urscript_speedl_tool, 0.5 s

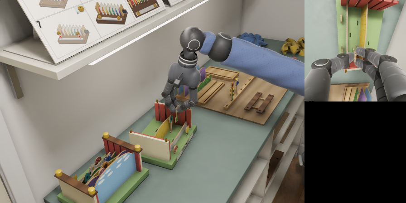R 43 622 974, -20 97 11, -86 -22 45, 0, tips 0 -12 176, 15 10 178, -15 9 178. Base. Camera 1595, -4 52 85, 100 7 0

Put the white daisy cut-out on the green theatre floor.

speedl(in_tool([0.061, -0.011, 0.098, 0.18, -0.02, -0.01]), a=5)
rq_move(255)
set_thumb([0.000, 0.000, 0.000])
set_index([0.000, 0.000, 0.000])
set_middle([0.000, 0.000, 0.000])
set_base([0.000, 0.000, 0.000])
